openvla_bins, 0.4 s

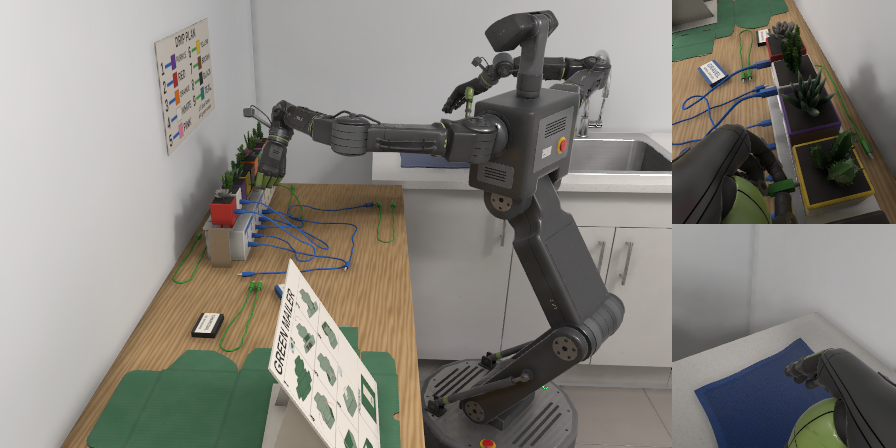R 421 -390 2226, -36 92 17, -52 -35 78, 96, tips 15 -12 123, 21 106 124, 4 106 125, -13 107 122, -28 104 102. L -226 -100 1772, -43 75 50, -7 -59 81, 0, tips 16 -36 105, 19 -56 107, 6 -44 66, -9 -40 59, -21 -40 54. Base. Camera 764, -1 -91 -41

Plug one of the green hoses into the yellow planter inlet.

129 128 128 128 128 128 255 128 128 128 128 128 128 128 128 128 128 128 128 128 128 128 122 127 129 128 125 127 0 128 128 128 128 128 128 128 127 126 128 127 127 127 127 125 128 128 128
